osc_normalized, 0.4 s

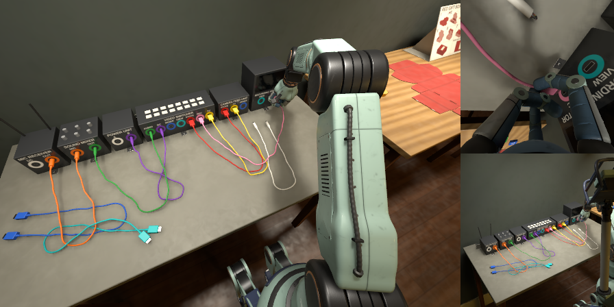R 595 -309 45, 26 -7 -96, 96 -9 26, 14, tips 0 28 102, 8 -3 130, -8 -1 131. Base. Camera 48 180 589, 56 -25 -79, -41 -91 0

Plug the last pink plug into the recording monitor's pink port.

[0.081, 0.008, 0.000, 0.037, 0.050, 0.037, 0.85, 0.000, 0.000, 0.000, 0.000, 0.000, 0.000, 0.000, 0.000, 0.000, 0.000, 0.000, 0.000]
